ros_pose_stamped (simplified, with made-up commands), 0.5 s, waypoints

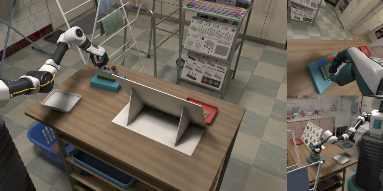R 638 -423 131, 0 0 -100, 32 -95 0, 24, tips 12 26 124, 23 67 125, 6 65 124, -10 40 60, -21 40 54. Base. Camera -612 -786 993, 76 7 -65, 9 -100 -1
pose: {position: {x: 0.6382, y: -0.4227, z: 0.1305}, orientation: {x: -0.986, y: -0.164, z: 0.000, w: 0.001}}
gripper: {position: 0.0241}
thumb: {thumb_x: 0.0122, thumb_y: 0.0265, thumb_z: 0.1243}
index: {index_x: 0.0233, index_y: 0.0666, index_z: 0.1251}
middle: {middle_x: 0.0055, middle_y: 0.0645, middle_z: 0.1244}
ring: {ring_x: -0.0097, ring_y: 0.0400, ring_z: 0.0598}
little: {little_x: -0.0215, little_y: 0.0400, little_z: 0.0538}
base: {forward: 0.0000, left: 0.0000, turn_left: 0.000}

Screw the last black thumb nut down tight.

pose: {position: {x: 0.6382, y: -0.4227, z: 0.1325}, orientation: {x: -0.830, y: -0.558, z: 0.002, w: 0.003}}
gripper: {position: 0.0298}
thumb: {thumb_x: 0.0133, thumb_y: 0.0256, thumb_z: 0.1242}
index: {index_x: 0.0234, index_y: 0.0697, index_z: 0.1250}
middle: {middle_x: 0.0055, middle_y: 0.0682, middle_z: 0.1245}
ring: {ring_x: -0.0097, ring_y: 0.0400, ring_z: 0.0619}
little: {little_x: -0.0215, little_y: 0.0400, little_z: 0.0559}
base: {forward: 0.0003, left: 0.0002, turn_left: 0.000}
